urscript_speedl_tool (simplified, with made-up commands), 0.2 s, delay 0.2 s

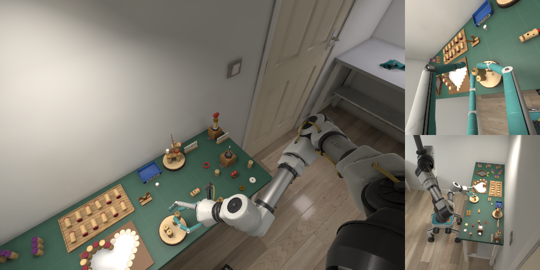R -96 789 298, -71 66 24, 63 75 -21, 28, tips 0 -26 200, 15 9 200, -15 9 200. Base. Camera 940, 0 76 65, 100 0 0

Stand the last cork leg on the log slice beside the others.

speedl(in_tool([0.006, 0.057, 0.053, 0.00, 0.00, 0.00]), a=5)
rq_move(237)
set_thumb([0.000, 0.000, 0.000])
set_index([0.000, 0.000, 0.000])
set_middle([0.000, 0.000, 0.000])
set_base([0.000, 0.000, 0.00])
